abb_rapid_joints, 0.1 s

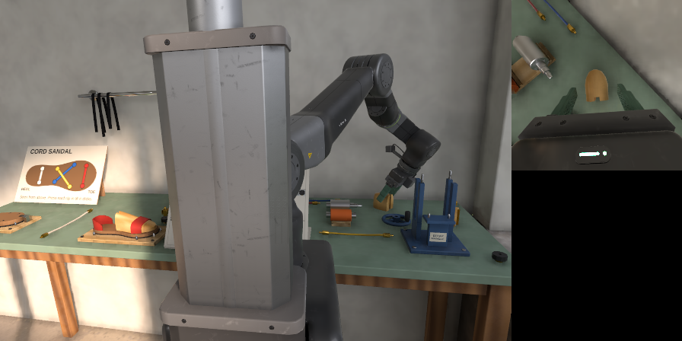R joints 34 76 37 33 68 82, 687 -352 52, 33 39 -86, 77 -63 0, 76. Torso joints 512. Base. Camera -501 -93 458, 95 17 -25, 16 -99 -5
MoveAbsJ [34.0,76.0,37.0,33.4,67.5,82.1], vmax, fine, tool0;
g_MoveTo 76.0;
Set_torso [512.0];
Set_base [0.0,0.0,0.0];

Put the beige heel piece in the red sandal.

MoveAbsJ [34.0,77.0,36.8,33.7,66.6,81.5], vmax, fine, tool0;
Set_base [0.0,0.1,0.0];
